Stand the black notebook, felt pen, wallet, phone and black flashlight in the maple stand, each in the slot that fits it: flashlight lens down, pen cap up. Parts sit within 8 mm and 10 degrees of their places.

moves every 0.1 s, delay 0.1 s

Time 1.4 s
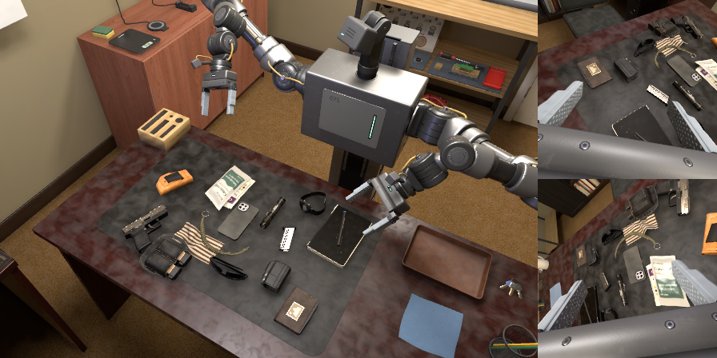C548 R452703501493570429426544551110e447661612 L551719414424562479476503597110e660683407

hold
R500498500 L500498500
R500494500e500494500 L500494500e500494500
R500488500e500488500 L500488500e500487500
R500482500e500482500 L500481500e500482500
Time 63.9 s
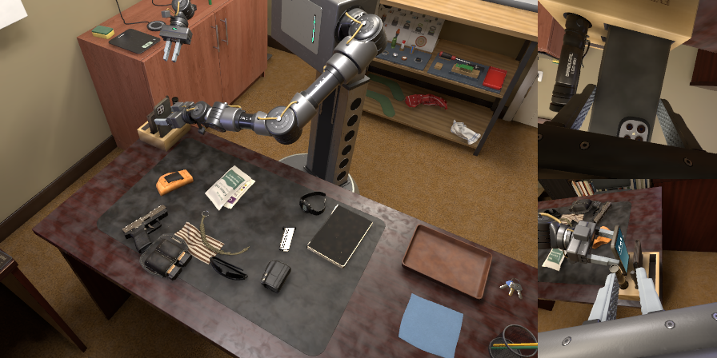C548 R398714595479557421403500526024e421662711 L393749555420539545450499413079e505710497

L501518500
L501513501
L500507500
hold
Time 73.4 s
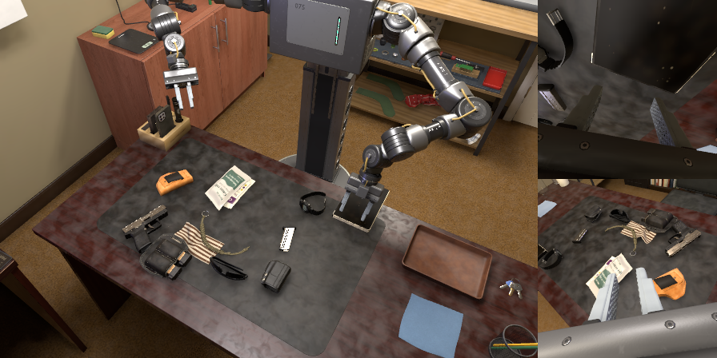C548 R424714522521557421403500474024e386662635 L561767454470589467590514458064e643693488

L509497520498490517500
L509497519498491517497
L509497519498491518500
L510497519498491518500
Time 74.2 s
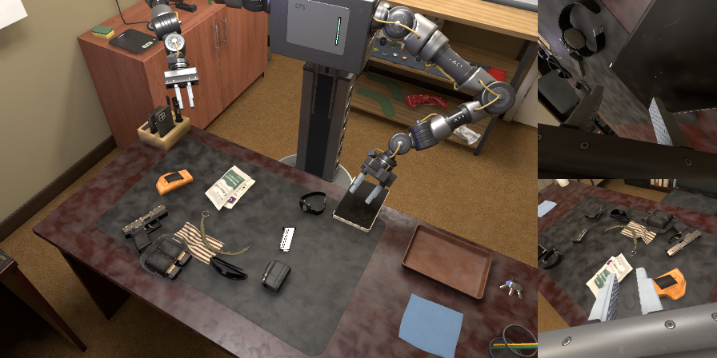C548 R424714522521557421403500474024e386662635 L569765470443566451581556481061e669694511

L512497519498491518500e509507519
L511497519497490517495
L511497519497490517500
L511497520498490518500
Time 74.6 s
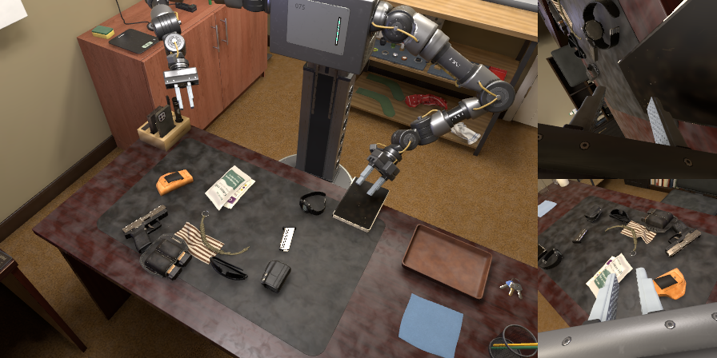C548 R424714522521557421403500474024e386662635 L574763478436550441567574490056e673696519

L512497519498490517500
L512497520497490517500
L513497520497490517500
L512498520498490518497
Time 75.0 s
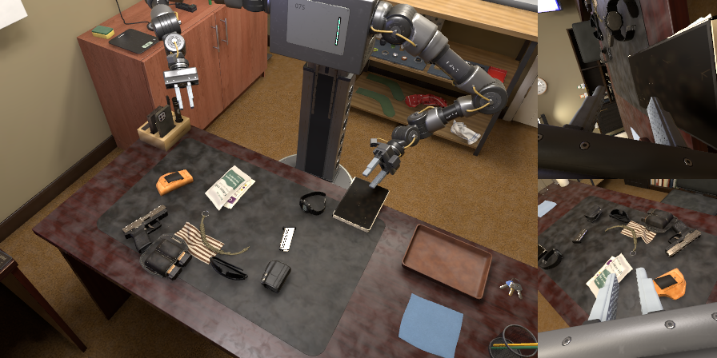C548 R424714522521557421403500474024e386662635 L579761486435532431548588496056e674703528

L512498520498490518500
L512497520498490517497
L513497520498490517500
L512499519498490517500e495522540
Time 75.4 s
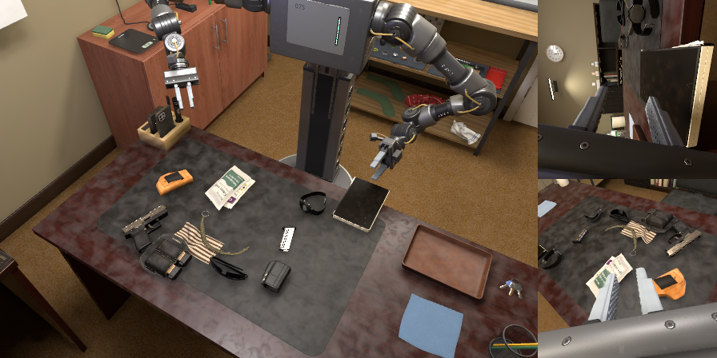C548 R424714522521557421403500474024e386662635 L584760494439515422525597499051e673712539

L512510518498491516500e491526549
L512523517498492514500e485528552
L507538511498495509500e479529548
L503545505499497504500e476527538
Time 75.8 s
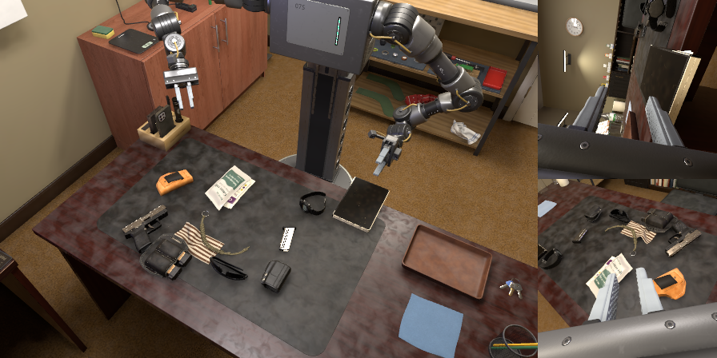C548 R424714522521557421403500474024e386662635 L589764501448500415502600499051e670722556

L501541501
L500529500
L500515499
hold
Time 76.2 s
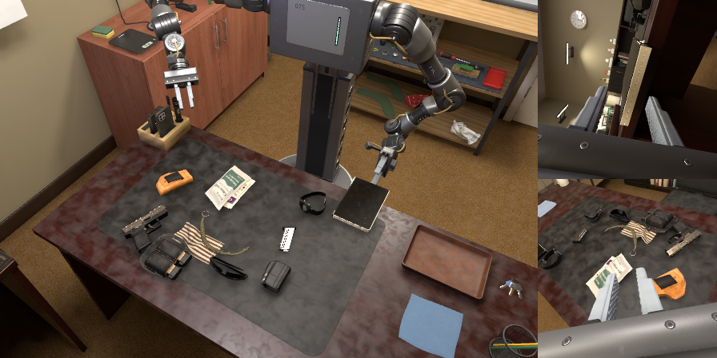C548 R424714522521557421403500474024e386662635 L590779503450497414499600497051e661731567

L500501500
hold
L499500499
L495498491
L490497481500500500491
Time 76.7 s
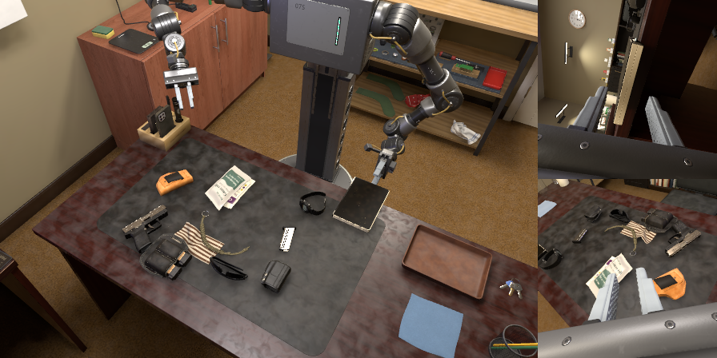C548 R424714522521557421403500474024e386662635 L590781502450498413499600498051e660732568

L486498474
L484499473501500500485
L486499476
L489499481
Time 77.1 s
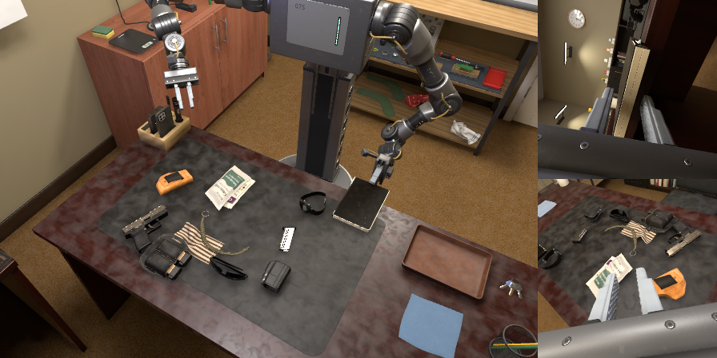C548 R424714522521557421403500474024e386662635 L585780493450498413499600498036e658734563

L494499489
hold
hold
L500500500500500500464
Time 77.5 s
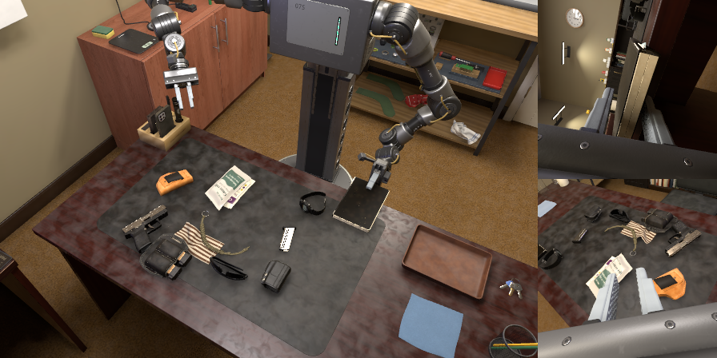C548 R424714522521557421403500474024e386662635 L582780488450498413499600499036e656735560

hold
hold
hold
hold
hold
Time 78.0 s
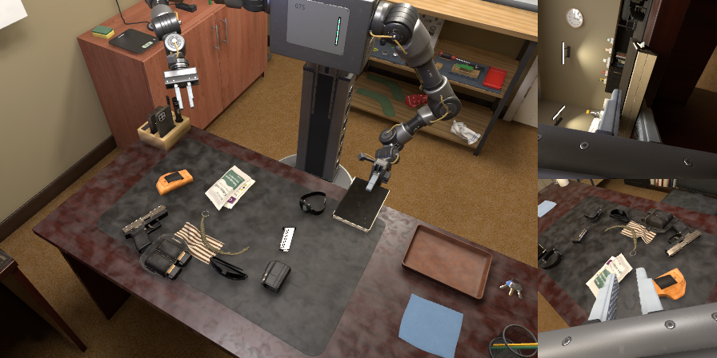C548 R424714522521557421403500474024e386662635 L582780488450498413499600499016e656735560

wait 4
L501500500
hold
hold
L500489500
L500477500e513489492
